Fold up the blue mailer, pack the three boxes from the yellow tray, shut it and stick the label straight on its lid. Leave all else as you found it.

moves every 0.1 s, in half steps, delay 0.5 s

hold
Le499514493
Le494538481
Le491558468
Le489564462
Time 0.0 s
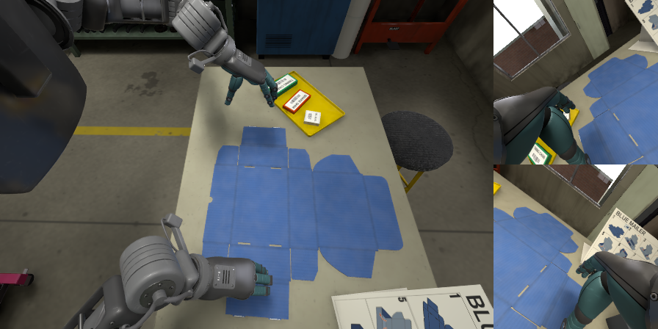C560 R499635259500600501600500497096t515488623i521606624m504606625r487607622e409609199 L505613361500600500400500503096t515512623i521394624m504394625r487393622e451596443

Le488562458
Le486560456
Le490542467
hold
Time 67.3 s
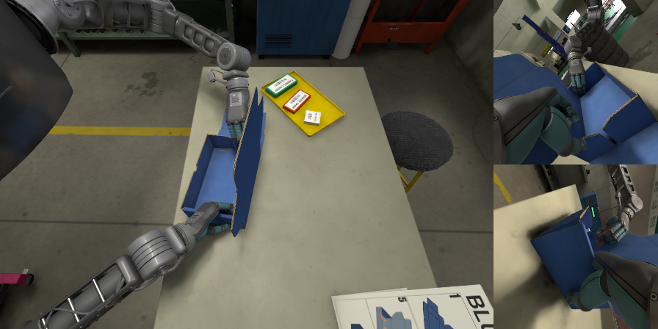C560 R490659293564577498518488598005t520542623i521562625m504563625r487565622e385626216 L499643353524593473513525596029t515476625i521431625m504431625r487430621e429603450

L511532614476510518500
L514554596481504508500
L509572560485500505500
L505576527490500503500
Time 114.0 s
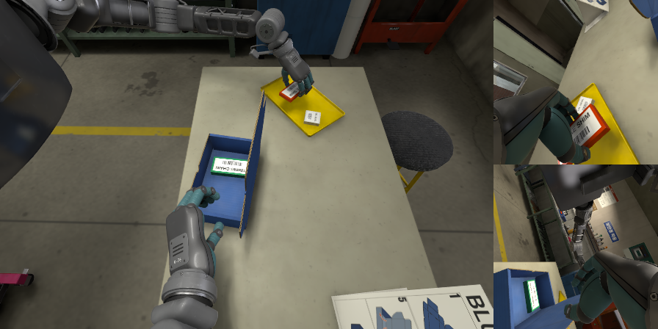C560 R488603281532574559450460577034t515522624i520571625m504572625r488572621e410606205 L544644406520597517434500575048t516489624i521425625m504426626r488430622e436601446

L380502434501532502500
L396502421498534501500
L413502404498536501500
L435502387498536501500
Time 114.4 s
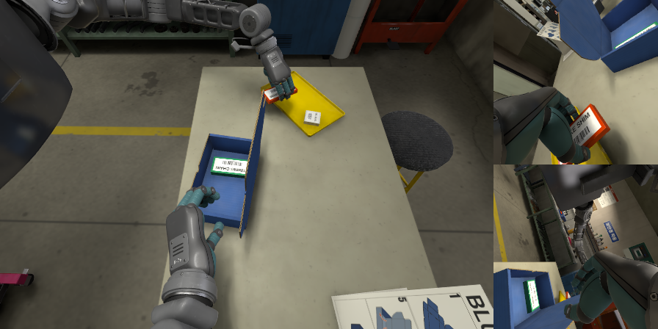C560 R488603281532574559450460577034t515522624i520571625m504572625r488572621e410606205 L527640397524596511459500591048t516489624i521425625m504425626r488430622e428596454

L455498373498530501500
L470498366498524501500
L480496362498518501500
L485496363500514500500
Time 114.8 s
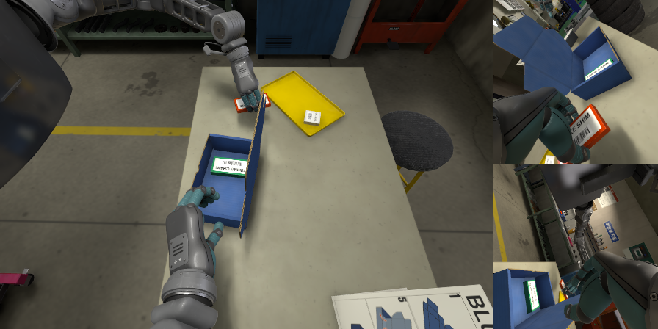C560 R488603281532574559450460577034t515522624i520571625m504572625r488572621e410606205 L503640384526596506481500598048t515489624i521426625m504426625r488430622e419590461

L487496361500512500500
L487496364500510500500
L486498370498510501500
L490514393498508501500
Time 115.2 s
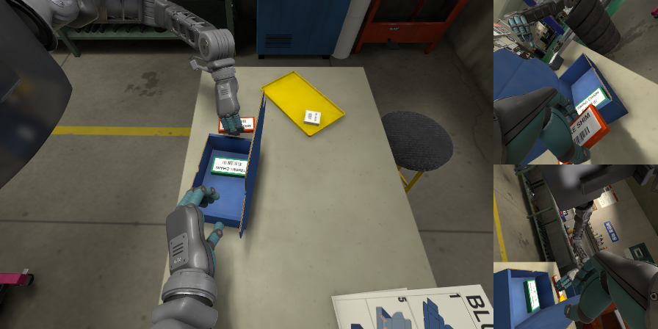C560 R488603281532574559450461577034t515522624i520571625m504572625r488572621e410606205 L492640360526597499502500600048t515489624i521426625m504426625r488430622e426601453

L492532420500506500500
L495556457500504500500
L497570481
L499574498
